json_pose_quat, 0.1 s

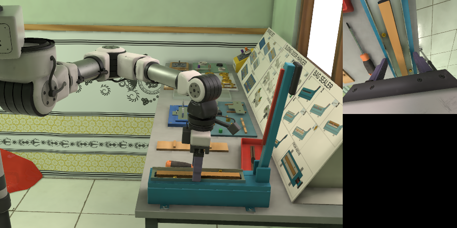R 635 -19 905, -5 2 -100, -31 -95 0, 69. Base. Camera 311 -921 1423, 25 90 -36, 96 -27 1
{"arm": {"position": [0.635, -0.019, 0.905], "rotation": [0.005, -0.987, 0.159, 0.027], "gripper": 0.069}, "base": [0.000, 0.000, 0.000]}

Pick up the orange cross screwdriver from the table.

{"arm": {"position": [0.634, -0.011, 0.919], "rotation": [-0.001, -0.987, 0.161, 0.006], "gripper": 0.060}}
